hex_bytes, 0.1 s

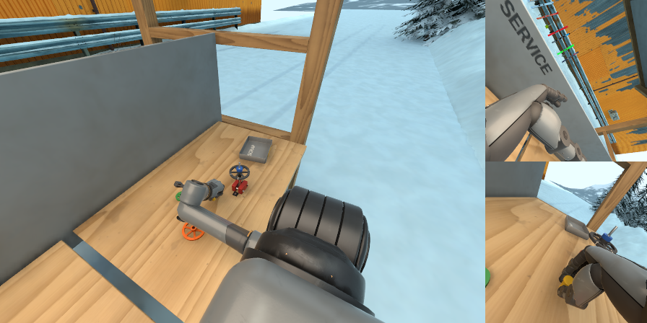R -133 660 536, -8 98 17, 56 -9 82, 6, tips 17 33 122, 24 55 124, 6 57 124, -14 43 56. L -577 78 -138, 18 -10 98, 93 -30 -20, 96, tips 17 13 122, 29 -106 123, 6 -107 125, -18 -107 121. Base. Head -62 41. Camera 706, 0 65 76, 100 0 0

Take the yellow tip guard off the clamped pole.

7EF7F484C8098047F1FFF800800800800800800800800800800800800800800800800800800000800800800800800800800800800800800800800800800800800
